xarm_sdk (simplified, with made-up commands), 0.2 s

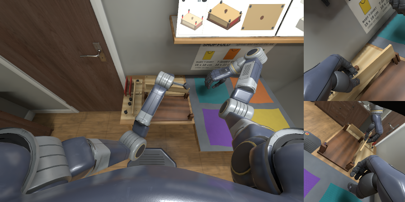R 521 -374 172, -1 1 -100, 1 100 1, 15, tips 15 32 124, 21 62 125, 3 62 125, -13 62 122, -27 64 109. L 532 -108 157, 8 -3 -100, -95 29 -8, 0, tips 15 -41 124, 21 -56 126, 3 -54 125, -12 -52 122, -28 -52 109. Base. Head 0 60. Camera 101 -2 725, 50 0 -87, 0 -100 0
right.set_servo_cartesian([520.7, -373.5, 172.1, 179.7, -0.3, 179.7])
right.set_gripper_position(134)
right.move_thumb(15.3, 31.6, 123.9)
right.move_index(21.2, 61.6, 125.4)
right.move_middle(3.4, 62.0, 125.4)
right.move_ring(-13.0, 61.8, 121.7)
right.move_little(-27.3, 64.3, 109.1)
left.set_servo_cartesian([532.4, -108.4, 157.5, -175.4, -0.1, -107.1])
left.set_gripper_position(0)
left.move_thumb(15.2, -40.7, 124.3)
left.move_index(20.8, -56.1, 125.6)
left.move_middle(3.4, -54.1, 125.1)
left.move_ring(-12.4, -52.3, 121.8)
left.move_little(-27.9, -51.6, 109.3)
base.move(0.0, 0.0, 0.0)
head.move(0.1, 60.1)

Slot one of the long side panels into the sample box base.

right.set_servo_cartesian([520.7, -373.3, 172.1, 179.7, -0.3, 179.7])
right.move_thumb(15.5, 32.1, 124.3)
right.move_index(21.2, 61.8, 125.5)
right.move_middle(3.5, 61.9, 125.5)
right.move_ring(-13.0, 61.4, 121.7)
right.move_little(-27.2, 64.3, 109.1)
left.set_servo_cartesian([533.0, -116.5, 156.6, -175.0, 0.1, -103.9])
left.move_thumb(13.6, -73.9, 106.3)
left.move_index(18.9, -33.0, 114.0)
left.move_middle(4.9, -43.8, 120.0)
left.move_ring(-12.3, -49.3, 120.0)
left.move_little(-27.9, -51.5, 109.3)
base.move(-0.1, 0.1, 0.0)
head.move(0.0, 60.1)
